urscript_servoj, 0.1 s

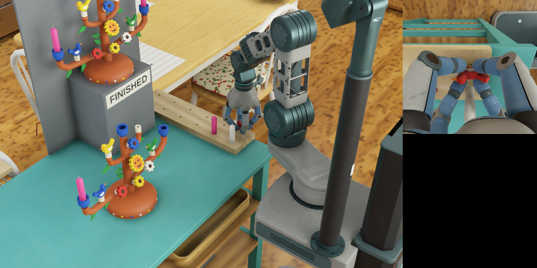R joints 25 -3 -5 144 0 40 -156, 424 -152 894, 0 0 -100, -70 71 0, 22, tips 0 -20 156, 19 0 157, 0 20 156, -19 0 156. Torso joints 574. Base. Camera -417 1143 2072, 49 -62 -62, -79 -61 -1
servoj([0.4315, -0.0594, -0.0795, 2.5145, -0.0024, 0.7053, -2.7171])
rq_move(221)
set_thumb([0.000, -0.020, 0.156])
set_index([0.019, 0.000, 0.157])
set_middle([0.000, 0.020, 0.156])
set_ring([-0.019, 0.000, 0.156])
set_torso([0.574])
set_base([0.000, 0.000, 0.0000])

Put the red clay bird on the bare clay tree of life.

servoj([0.4251, -0.0554, -0.1601, 2.4795, -0.0027, 0.8155, -2.6827])
rq_move(244)
set_thumb([0.000, -0.013, 0.153])
set_index([0.005, 0.000, 0.150])
set_middle([0.000, 0.007, 0.150])
set_ring([-0.007, 0.000, 0.150])
set_base([0.000, 0.000, -0.0001])
